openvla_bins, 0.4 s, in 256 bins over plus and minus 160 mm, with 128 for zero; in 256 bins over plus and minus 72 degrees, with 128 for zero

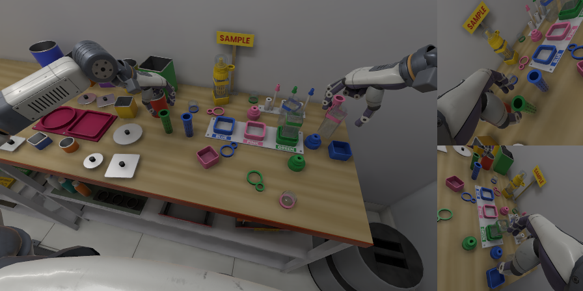R 306 -82 482, 0 62 79, -63 -61 48, 67, tips 15 6 124, 24 88 126, 7 88 125, -10 40 64, -22 39 58. L -180 -124 625, 3 58 81, -68 61 -41, 48, tips 15 -16 124, 23 -79 125, 6 -79 125, -10 -40 66, -22 -39 60. Base. Camera 532, 0 -62 -79

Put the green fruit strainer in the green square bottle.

153 158 115 129 121 119 178 128 128 128 128 128 128 128 128 128 128 128 129 128 128 128 128 128 129 128 128 128 137 128 128 128 128 128 128 128 128 128 128 128 128 128 128 128 128 128 128
